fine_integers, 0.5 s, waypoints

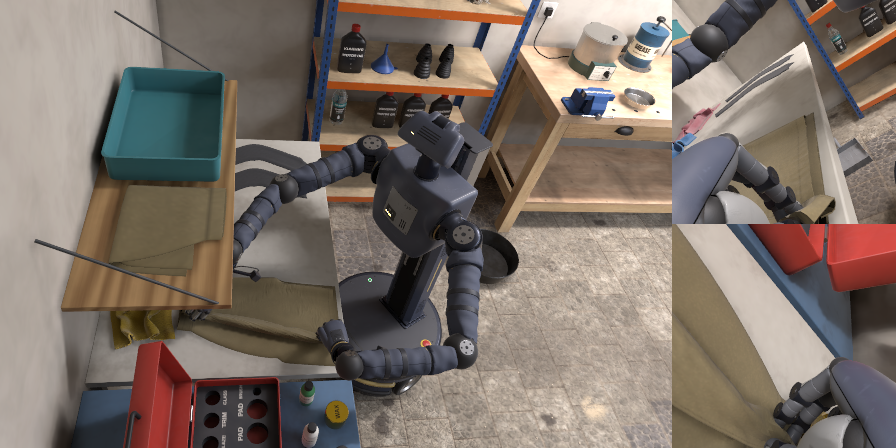R 786 -85 830, 26 -29 -92, 72 69 -1, 1, tips 17 41 123, 22 57 125, 4 56 125, -13 51 122, -28 53 109. L 491 192 829, -17 -30 -94, 30 89 -34, 0, tips 14 -37 124, 21 -51 126, 8 -51 125, -13 -48 122, -28 -49 109. Base. Camera 1112 750 2204, -47 -49 -73, -80 58 13
78603,-8536,82992,10780,25482,-2390,81,1680,4064,12321,2207,5661,12526,371,5628,12451,-1276,5087,12199,-2761,5301,10934,49093,19205,82883,-5030,-29353,4950,0,1409,-3728,12392,2095,-5147,12576,829,-5115,12541,-1288,-4798,12192,-2783,-4949,10947,0,0,0

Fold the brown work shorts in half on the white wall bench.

78979,-7966,82909,10777,25476,-2389,4216,1474,1719,12401,2097,7517,12521,362,7526,12492,-1282,7509,12185,-2776,7536,10914,49447,19891,82900,-5015,-29358,4933,4534,1562,-1602,12409,2109,-7629,12543,392,-7534,12521,-1294,-7120,12185,-2793,-7564,10946,0,0,0
